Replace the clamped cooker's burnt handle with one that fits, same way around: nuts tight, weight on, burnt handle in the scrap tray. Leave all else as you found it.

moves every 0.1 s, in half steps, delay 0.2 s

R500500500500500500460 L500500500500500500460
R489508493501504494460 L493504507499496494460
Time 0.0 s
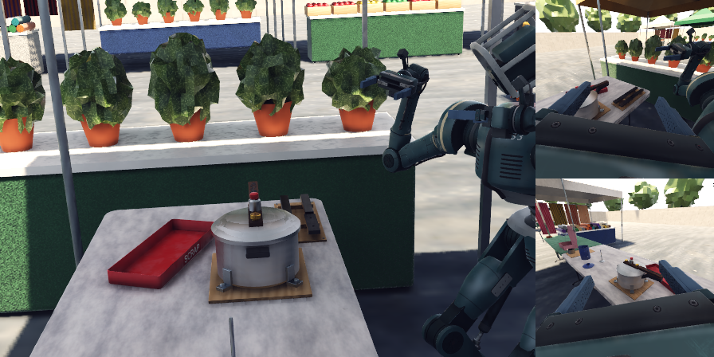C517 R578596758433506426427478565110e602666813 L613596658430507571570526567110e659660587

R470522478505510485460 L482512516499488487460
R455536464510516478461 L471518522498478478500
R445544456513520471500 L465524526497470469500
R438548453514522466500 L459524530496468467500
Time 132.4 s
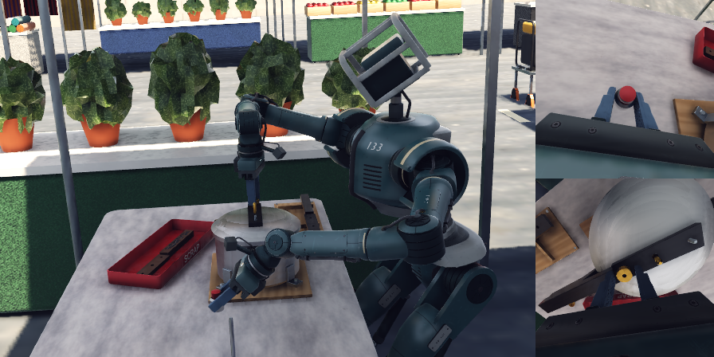C517 R483655687500600500482500402034e483607762 L460684600426567507509500600031e570637567

R500500500500406500500
R501500502499390498500
R500500500499388498500e496514500
R500500500500388500500
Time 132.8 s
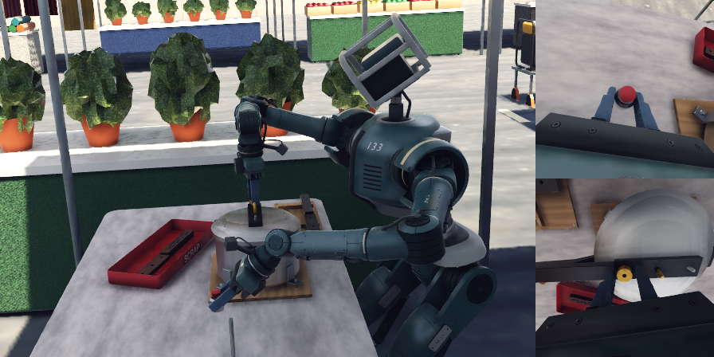C517 R483655687500600500531500405034e483609762 L460684600426567507509500600031e570637567

R500500500500404500466
R500502500500480500500
R500500500500562500500
R500500500501604502500e505482504
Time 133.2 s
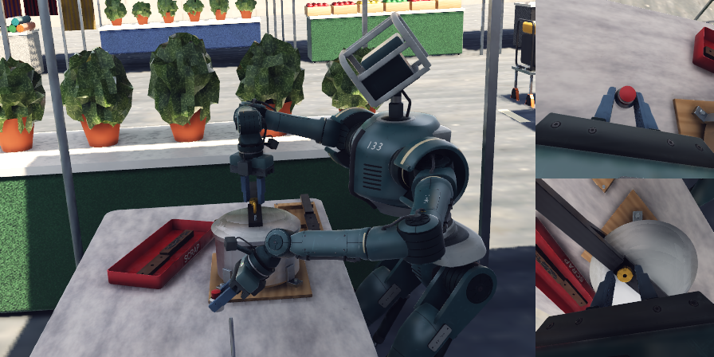C517 R483655687500600500589500455034e482612761 L460684600426567507509500600031e570637567

R500500500501612502500
R500500500501612502500
R500500500500608500500e507480503
R500500500500582500500
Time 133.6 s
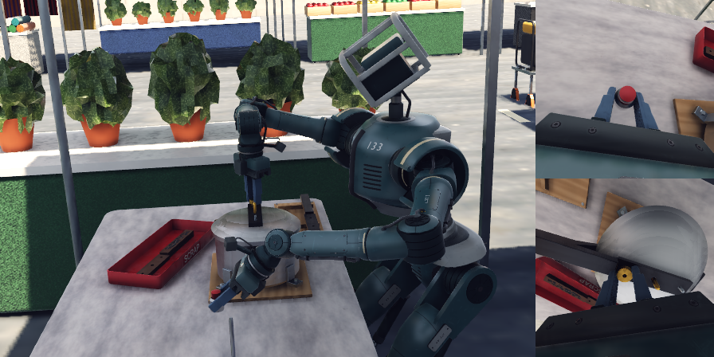C517 R483655687500600500547500412024e482610762 L460685600426567507509500600031e570637567

R500500500501554502500
R500500500501540502500
R500500500502538499500
R500500500502538499500
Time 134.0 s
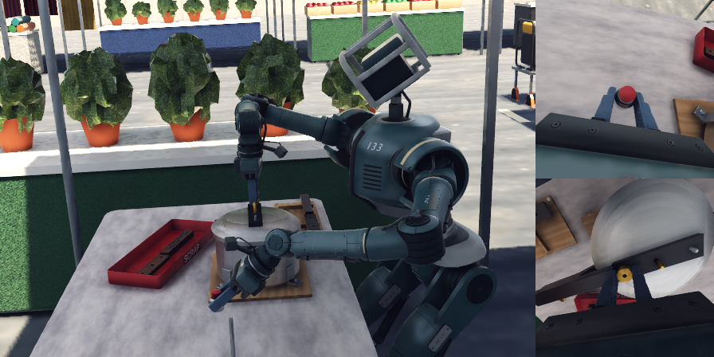C517 R483655687500600500487500401024e483607762 L460684600426567507509500600031e570637567

R500500500500536500500
R500500500501536502500
R500500500501538502500
R500500500500538500500
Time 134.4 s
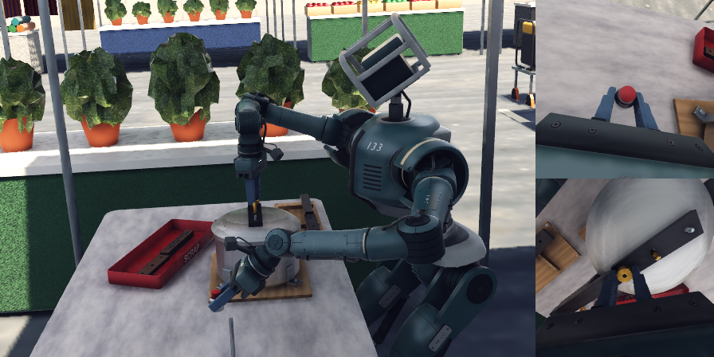C517 R483655687500600499460500408024e484606762 L460684600426567507509500600031e570637567

R500500500500536500500
R500500500500536500500
R500500500500542500500e504486500
R500500500500568500500
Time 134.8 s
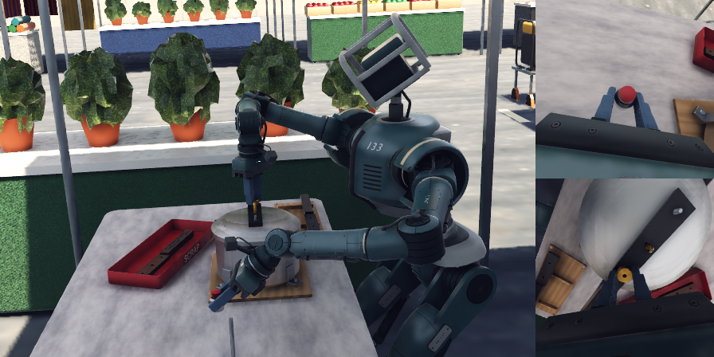C517 R483655687500600500439500421024e484605762 L460684600426567507509500600031e570637567

R500500500503596501500
R500500500503610501500
R500500500501606502500e509478499
R500500500501582502500
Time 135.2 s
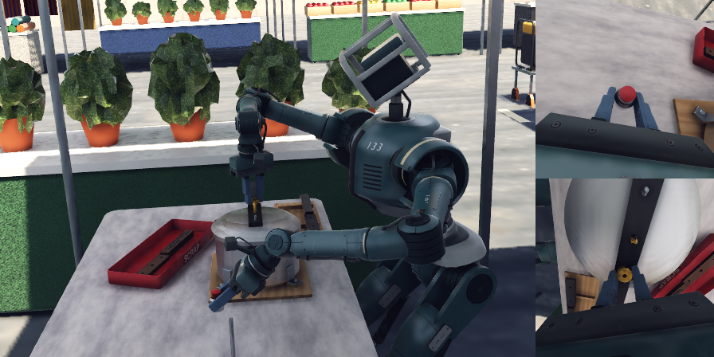C517 R483655688500600499412500453024e485602762 L460684600426567507509500600031e570637567

R500500500501554502500
R500500500500540500500
R500500500500536500500
R500500500501536502500
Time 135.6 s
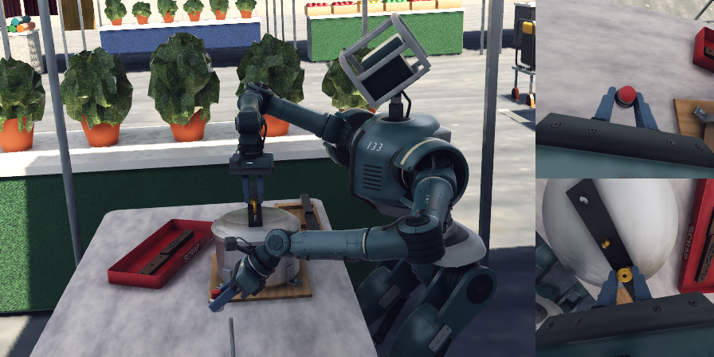C517 R483655688500600500403500523024e486599762 L460685600426567507509500600031e570637567

R500500500501542502500
R500500500501568502500e508480498
R500500500501596502500
R498500501501610502500
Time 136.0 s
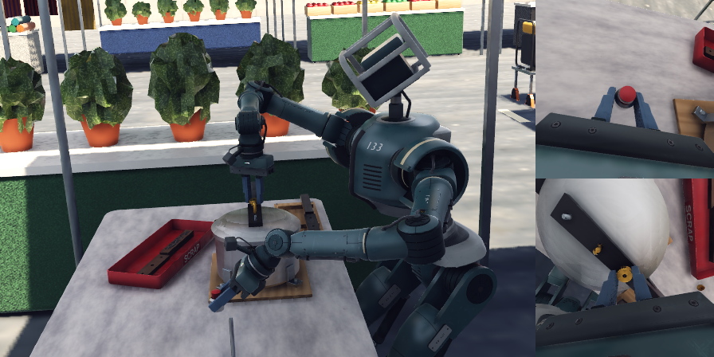C517 R483655687500600500413500550024e487598762 L460684600426567507509500600031e570637567

R498500501501612502500e515472493
R498500501503612501500
R498500501503614501500
R498502501503614501500
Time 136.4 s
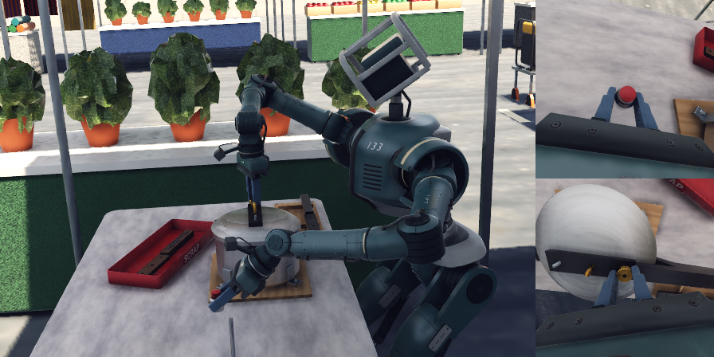C517 R483655687500600499472501596024e489592762 L460685600426567507509500600031e570637567

R498502501504612502500
R498502501503610501500e520466487
R498502501503602501500
R498502501503566501500
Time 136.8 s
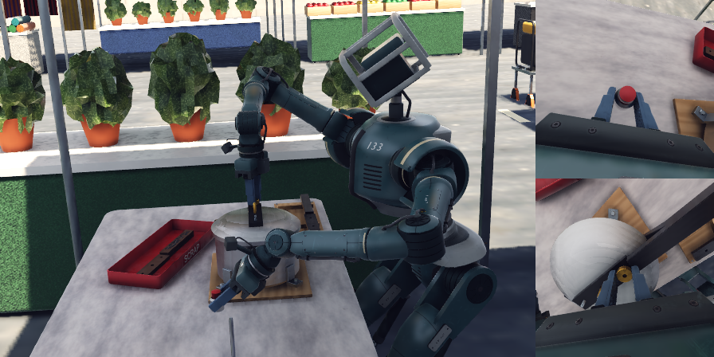C517 R483655687500600499552501585024e492587761 L460684600426567507509500600031e570637567

hold
hold
hold
R500500500500500500500
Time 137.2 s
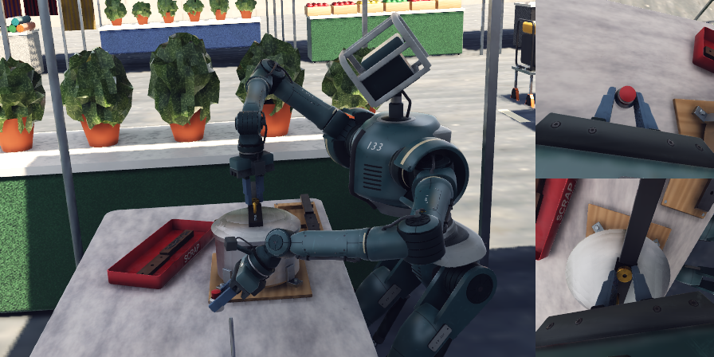C517 R483655687500600499587500550024e495582759 L460684600426567507509500600031e570637567

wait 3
R498500501502454499510
R498500501502408499500
R498500501499390498500
R501498502499388498500
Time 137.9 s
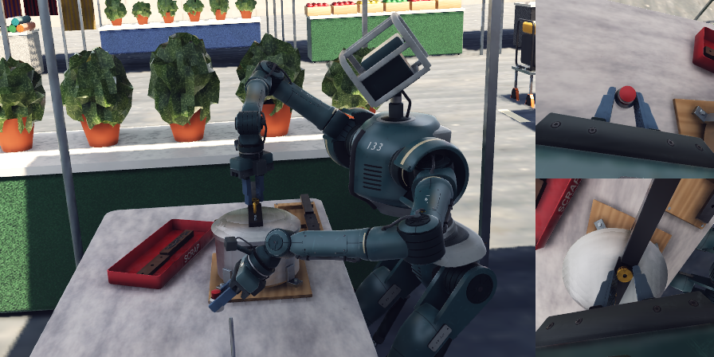C517 R483655687500600500573500568032e495583759 L460684600426567507509500600031e570637567

R503498501499388498500e487524506
R502500499500388500500
R500498500498388501500
R500498500499386498500
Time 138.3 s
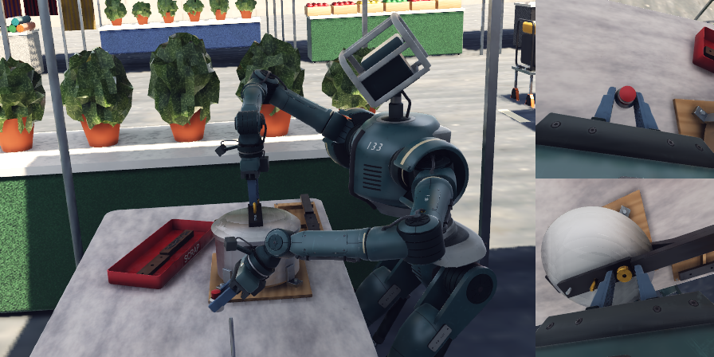C517 R483655687500600500510500600034e491590761 L460685600426567507509500600031e570637567

R500500500499386498500e488522503
R500500500499388498500
R500500500499388498500
R500500500499388498500
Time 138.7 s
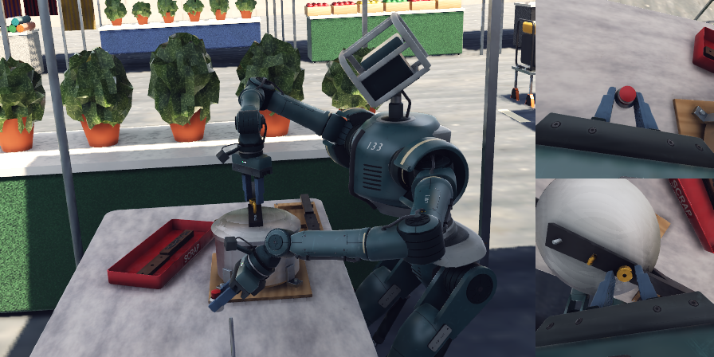C517 R483654687500600500432500574034e488595762 L460684600426567507509500600031e570637567

R500500500497388499500e494518501
R500500500498392501500
R500500500500418500500
R500500500500446500500
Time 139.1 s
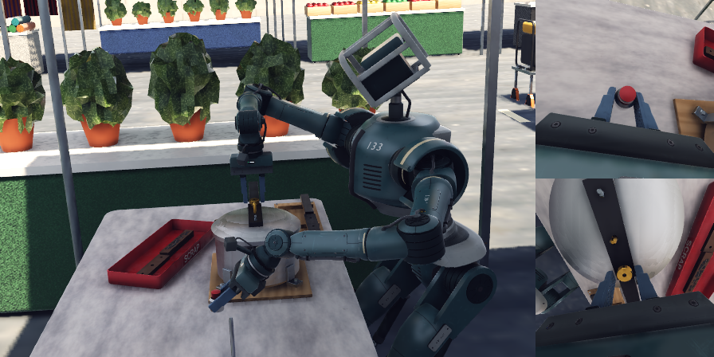C517 R483654687500600500400500500034e486600762 L460685600426567507509500600031e570637567

R500500500500460500500
R500500500500464500500
R500500500500464500500
R500500500500464500500
